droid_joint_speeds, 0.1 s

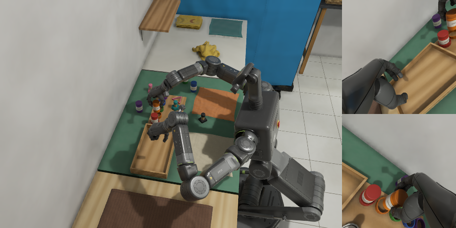R joints 112 15 -82 82 65 -81 57, 628 16 110, 0 0 -100, 98 18 0, 33, tips 14 22 124, 24 70 126, 7 69 125, -10 43 56, -22 42 51. L joints 115 69 -67 120 81 -93 50, 479 291 171, 0 -1 -100, -100 0 0, 38, tips 15 -21 124, 24 -73 125, 6 -74 125, -10 -41 66, -22 -39 59. Torso joints 135. Base. Camera 33 1166 1327, 28 -65 -71, -92 -39 -1

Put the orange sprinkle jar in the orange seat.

[-0.10, 0.02, -0.03, 0.06, -0.08, 0.06, 0.04, 0.81, 0.000, 0.000, 0.000, 0.000, 0.000, 0.000, 0.000, 0.000, 0.000, 0.000, 0.000, 0.000, 0.000, 0.000, 0.000, 0.00, 0.00, 0.00, 0.01, 0.00, 0.00, 0.00, 0.61, 0.000, 0.000, 0.000, 0.000, 0.000, 0.000, 0.000, 0.000, 0.000, 0.000, 0.000, 0.000, 0.000, 0.000, 0.000, 0.000, 0.000, 0.000, 0.00]
